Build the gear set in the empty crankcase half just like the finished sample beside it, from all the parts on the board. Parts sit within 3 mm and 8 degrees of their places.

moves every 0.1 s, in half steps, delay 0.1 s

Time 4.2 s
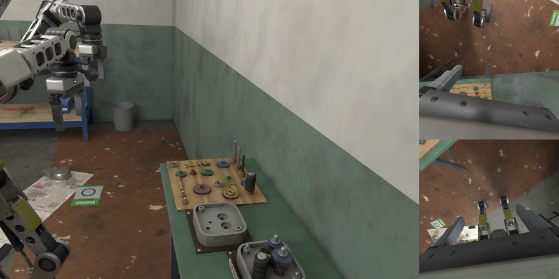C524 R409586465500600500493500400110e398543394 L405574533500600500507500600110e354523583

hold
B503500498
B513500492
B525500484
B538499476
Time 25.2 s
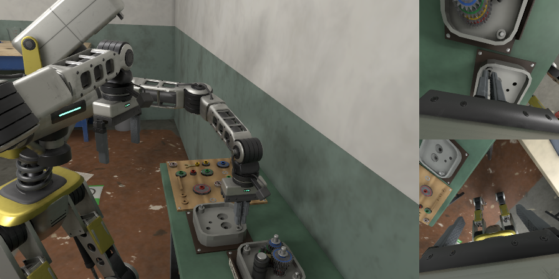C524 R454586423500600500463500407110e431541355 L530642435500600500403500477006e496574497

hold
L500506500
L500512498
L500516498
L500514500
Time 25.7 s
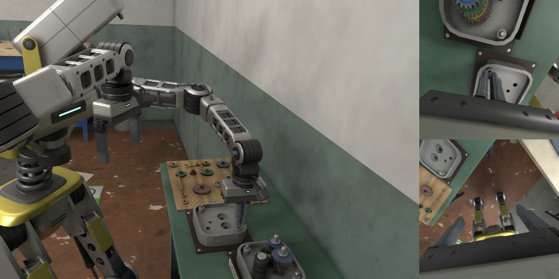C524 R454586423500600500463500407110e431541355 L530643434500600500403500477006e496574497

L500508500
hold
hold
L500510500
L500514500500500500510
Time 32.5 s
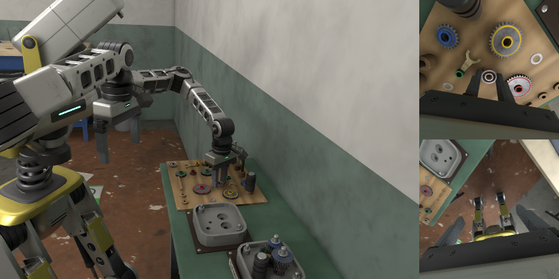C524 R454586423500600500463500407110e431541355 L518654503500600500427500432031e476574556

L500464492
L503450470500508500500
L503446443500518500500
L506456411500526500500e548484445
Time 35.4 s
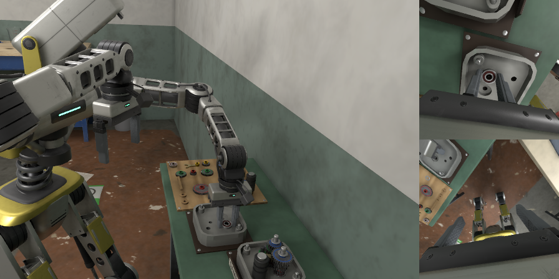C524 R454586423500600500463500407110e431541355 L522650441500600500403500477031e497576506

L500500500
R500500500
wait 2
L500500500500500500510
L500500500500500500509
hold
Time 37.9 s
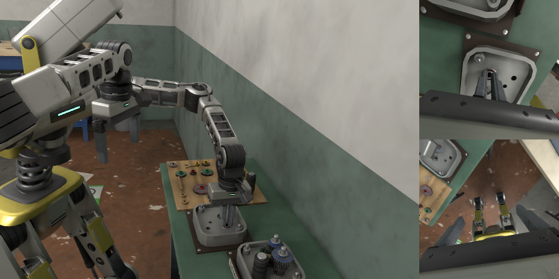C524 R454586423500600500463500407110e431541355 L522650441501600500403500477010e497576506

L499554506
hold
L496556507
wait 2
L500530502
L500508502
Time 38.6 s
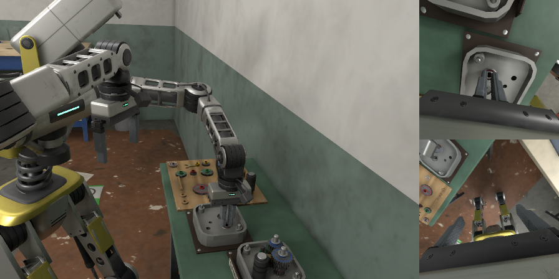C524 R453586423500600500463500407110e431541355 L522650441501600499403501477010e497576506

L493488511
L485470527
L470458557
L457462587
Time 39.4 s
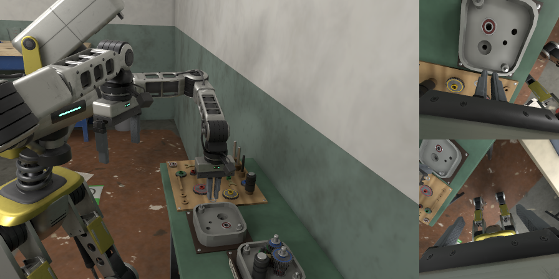C524 R454586423500600500463500407110e431541355 L510640465501600500403500477009e491570533

L437498623e419496617
L437502621e406506612
L437508621500500500500
L437512623
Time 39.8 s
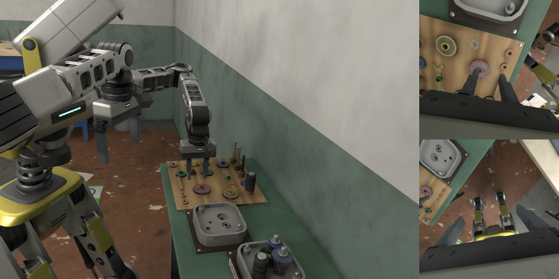C524 R454586423500600500463500407110e431541355 L496639491500600500403500477041e474570558

L437518623
L439520619
L441526612e353512542
L448528601e367506525
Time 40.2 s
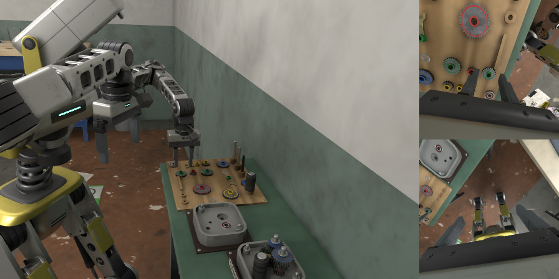C524 R454586423500600500463500407110e431541355 L483642516500600499403500477041e444573576

L462530575e403502510
L474526551e440498502
L488516526
L496506509
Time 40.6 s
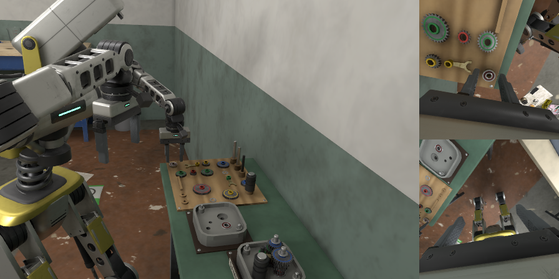C524 R454586423500600500463500407110e431541355 L475648533500600499403500477041e422574579

hold
hold
L500514502
L499524504
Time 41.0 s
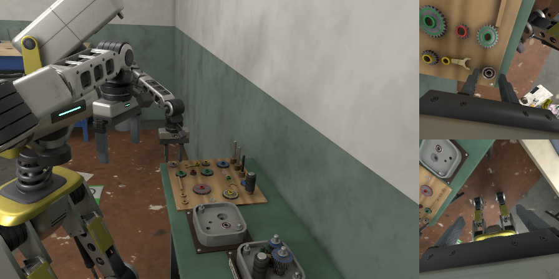C524 R454586423500600500463500407110e431541355 L474649534500600500403500477041e421574579

L500524502
L500518500
L500510500
hold
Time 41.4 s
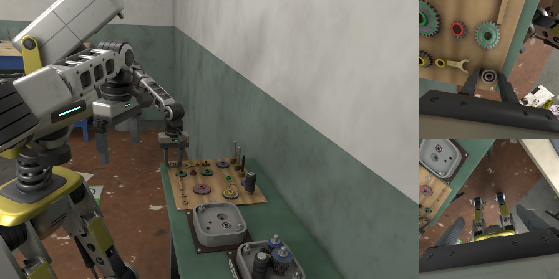C524 R454586423500600500463500407110e431541355 L474654535500600500403500477041e423573579

hold
L500500500500500500460
L500500500500500500460
L500500500500500500490
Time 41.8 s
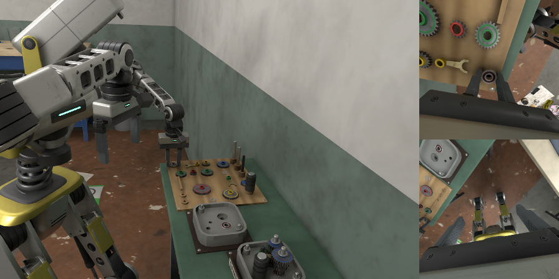C524 R454586423500600500463500407110e431541355 L474654535500600500403500477031e423573579

L500500500500500500490
L500500500500500500490
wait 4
L500482500
L501462496
L508440485e496506499
L517426469e516512500
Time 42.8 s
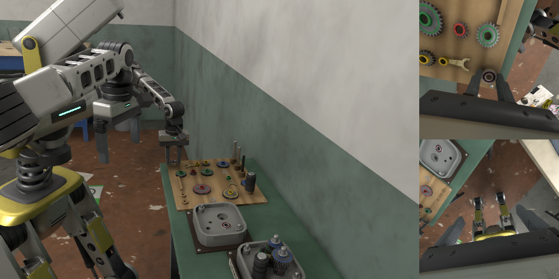C524 R454586423500600500463500407110e431541355 L474650534500600500403500477031e422573579

L532426442
L546438418
L554458402
L557476396
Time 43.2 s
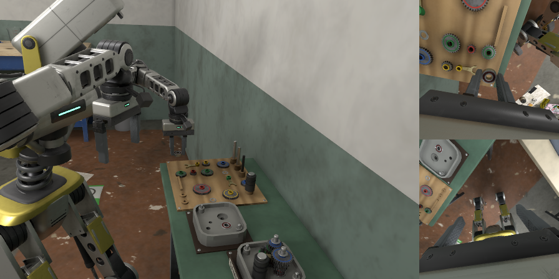C524 R454586423500600500463500407110e431541355 L480636523500600500403500477031e434574578

L560490393
L560502391
L558510390
L558514390e606490406
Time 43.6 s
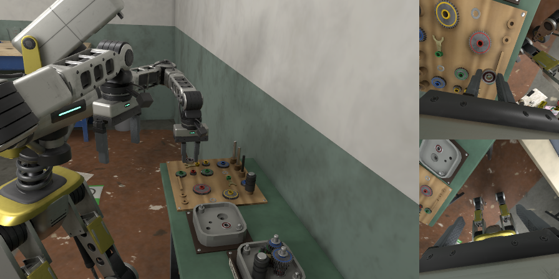C524 R454586423500600500463500407110e431541355 L491632503500600500403500477031e464571566

L560518393e593494399
L560524393e580500395
L557530394e568508395
L557532396e555514394
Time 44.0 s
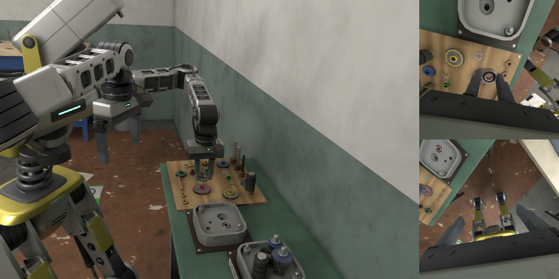C524 R454586423500600500463500407110e431541355 L504636480500600500403500477031e485569545

L555534404e542514399
L548534417
L537532439
L524530460
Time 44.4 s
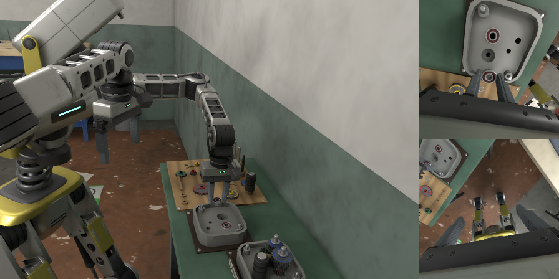C524 R454586422500600500463500407110e431541355 L516643457500600500403500477031e494572524

L514518483
L505508495500500500479
hold
L500500502
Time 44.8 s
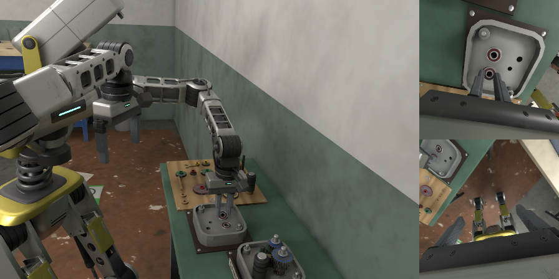C524 R454586423500600500463500407110e431541355 L519647451500600500403500477009e496575517

hold
L500500500
L500500498500500500540
L500500498500512500540
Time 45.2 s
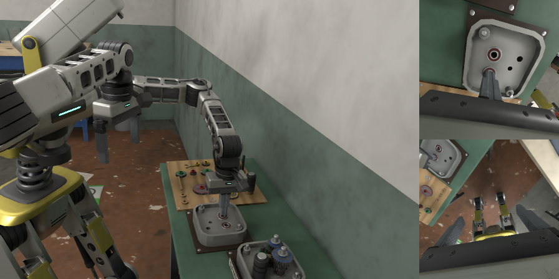C524 R454586423500600500463500407110e431541355 L519647451500600500403500477000e496575517

L500500500500528500536
L500500500500538500500
L500498500500538500500
L500498500500538500500
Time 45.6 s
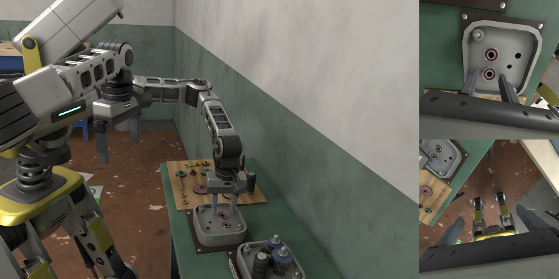C524 R454586423500600500463500407110e431541355 L519647451500600500401500490042e496575517

L498498500500538500500
L500500500500526500500
L500500500
hold
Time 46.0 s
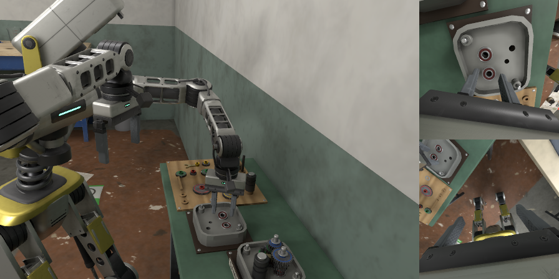C524 R454586423500600500463500407110e431541355 L519647451500600500402500518042e496575517

hold
L500506500509502498500
L500512500519504496500
L498514500517502496500
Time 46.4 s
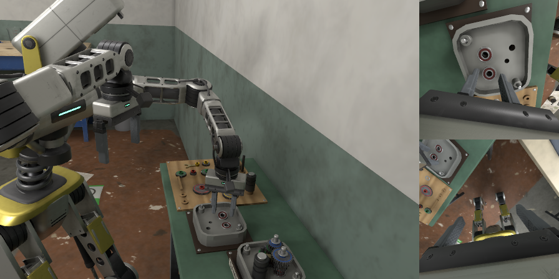C524 R454586423500600500463500407110e431541355 L519647451500600502402500519042e496575516

L500512500511500496500
hold
hold
hold
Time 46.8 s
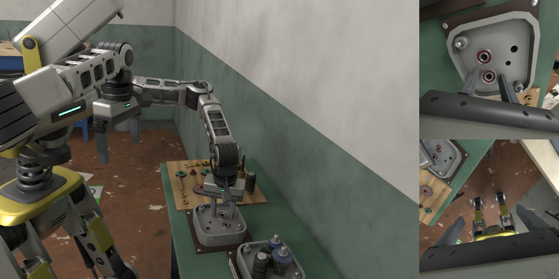C524 R454586423500600500463500407110e431541355 L519650451503599512402500521042e496575511

L500500500500500500460
L500500500500500500460
L500500500500500500460
hold
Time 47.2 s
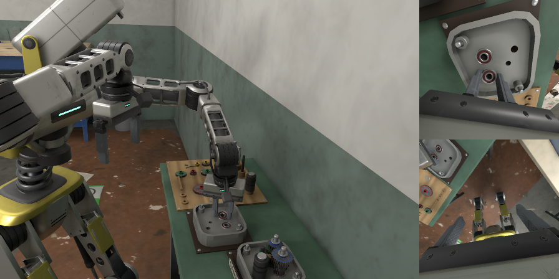C524 R454586423500600500463500407110e431541355 L519650451503599512402500520031e496575511

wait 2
L500498500487500503500
L502496500476500505500
L501494502472500506500
L500494500474500504500
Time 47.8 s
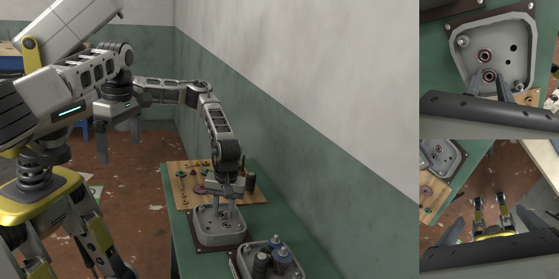C524 R454586423500600500463500407110e431541355 L519649451500600501402500520031e496576515

L500496500485500503500
hold
hold
L500502500491500502500
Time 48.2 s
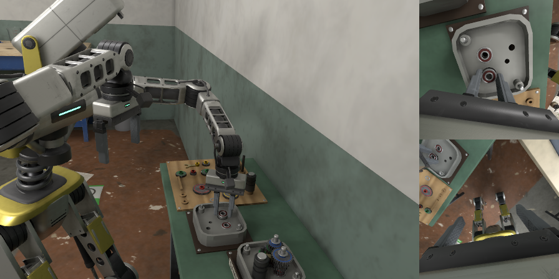C524 R454586423500600500463500407110e431541355 L519649451499600491402500520031e495577522

L500504500485500503500
L499504498489500504500
L499502494495500503500
L501504496494500501500
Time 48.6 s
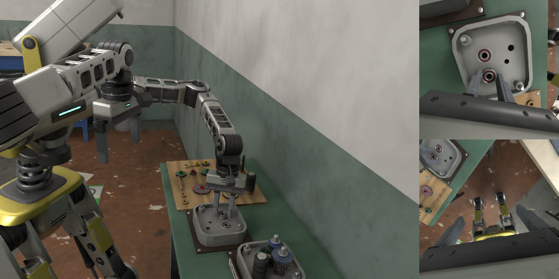C524 R454586423500600500463500407110e431541355 L519649451497599484402500521031e494578525

L500502500489500502500
L502502500492500500500
hold
hold
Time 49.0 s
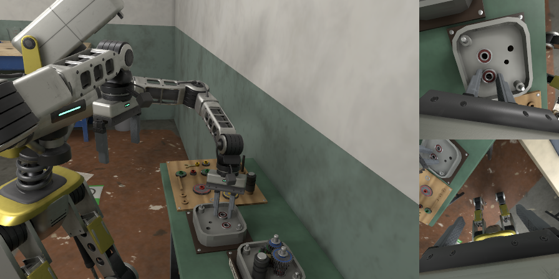C524 R454586423500600500463500407110e431541355 L519649451496598479402500520031e493579527

L502502500500500500510
L502502500500500500509
hold
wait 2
L500496500511500496500
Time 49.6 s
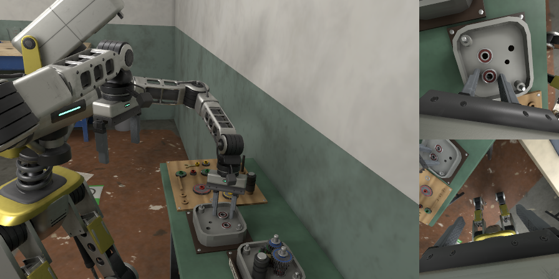C524 R454586423500600500463500407110e431541355 L519650451496598479402500520040e493579527

L500490502524500495500
L500488500528500494500
L500490500526500494500
L500496500517500496500
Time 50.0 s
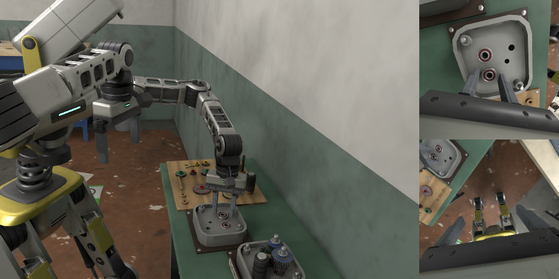C524 R454586422500600500463500407110e431541355 L519648451499600493402500520040e495577521

L500500500
hold
hold
L500500500500500500470
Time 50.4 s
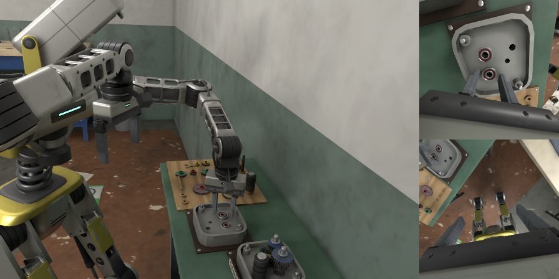C524 R454586423500600500463500407110e431541355 L519648451500600500402500520040e496576517

hold
hold
hold
L498504500
L498512500
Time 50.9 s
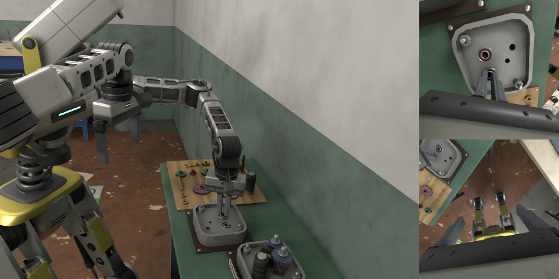C524 R454586423500600500463500407110e431541355 L519648451500600500402500520010e496576517

L500520502
L500530502
L499538504500500502500
L499548506
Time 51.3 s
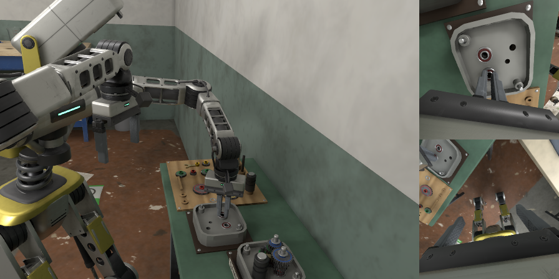C524 R454586423500600500463500407110e431541355 L519649451501600500402501520010e496576517

L499546506e498516500
L498550508e499516498
L496552507e498518500
Le498522500
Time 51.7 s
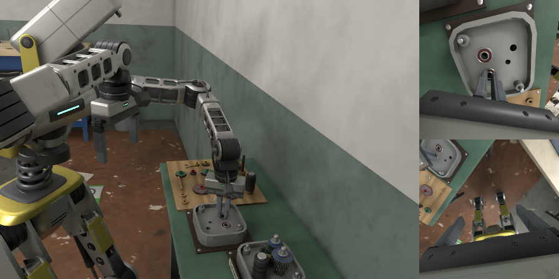C524 R453586423500600500463500407110e431541355 L519650451501600499402501520010e496577517

hold
hold
L499530504
L500506502
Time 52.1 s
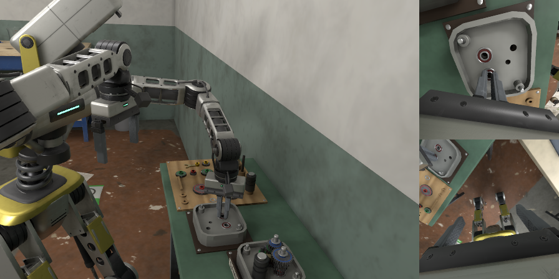C524 R453586423500600500463500407110e431541355 L519650451501600500402501520010e496577517

L502486511
L506468526
L514452557
L517450584500498500500
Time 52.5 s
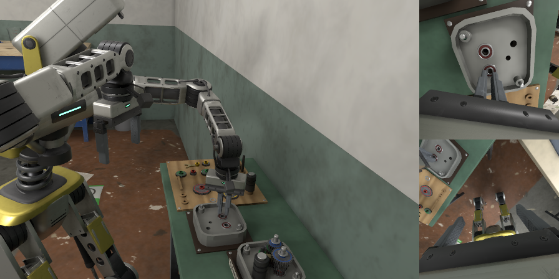C524 R454586422500600500463500407110e431541355 L520648453500600500402500520010e495575520

L522452608500496500500
Re500502500 L526458619500496500500e463476590
L527464623500496500500e458480585
L527468623500496500514
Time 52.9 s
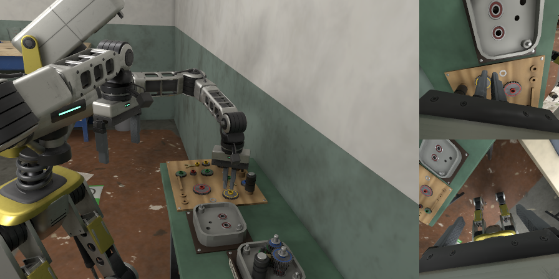C524 R454586423500600500463500407110e431541355 L524636475500600500402500518010e489570538

L526472625500494500500
L526476627
L528478628502496500500
L528482626502496500500
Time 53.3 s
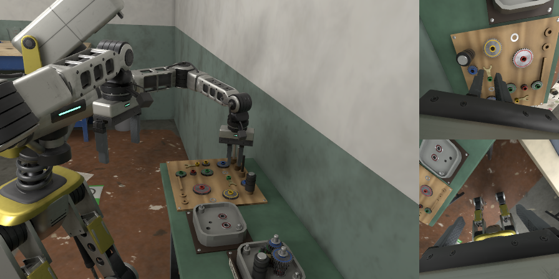C524 R454586423500600500463500407110e431541355 L530630502500600499401501515024e479569553

L526486619502496500500
L522490608500496500500
L518498582500498500500
L512504556
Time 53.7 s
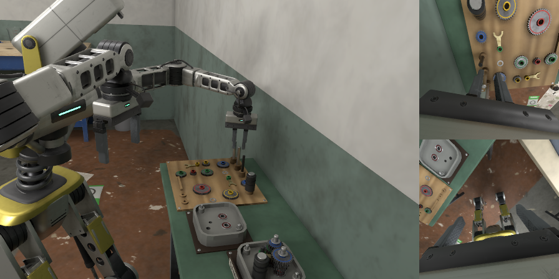C524 R454586423500600500463500407110e431541355 L535627527500600499401500512024e471569561

L506506528
hold
hold
L500500498
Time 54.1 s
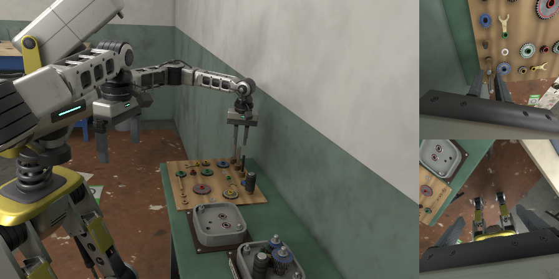C524 R454586423500600500463500407110e431541355 L537628535500600500401500512024e470570562

hold
hold
L500518500
L502538500
L502548500
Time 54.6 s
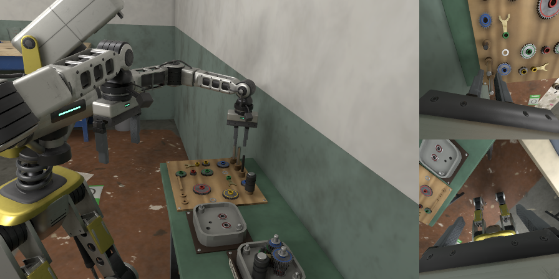C524 R454586423500600500463500407110e431541355 L537629535500600500401500512024e470570562

L500546500
L500534500e504500499
L500522500
hold
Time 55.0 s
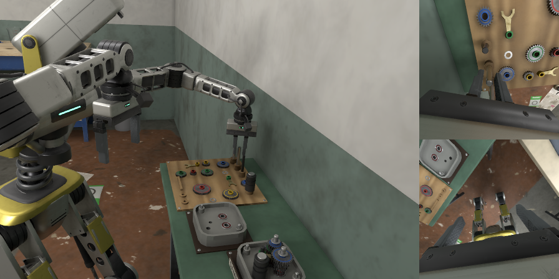C524 R454586423500600500463500407110e431541355 L537638535500600500401500512024e471571561

hold
L500500500
L500500500500500500476
hold
hold
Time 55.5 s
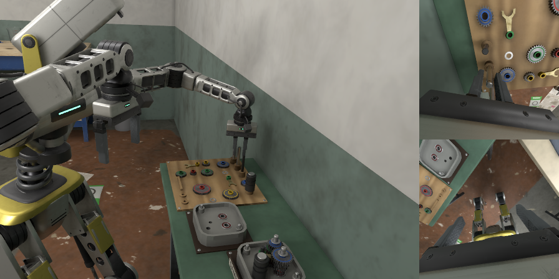C524 R454586423500600500463500407110e432541355 L537639535500600500401500512024e471571561

hold
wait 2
L500482500
L500466500
L500456500
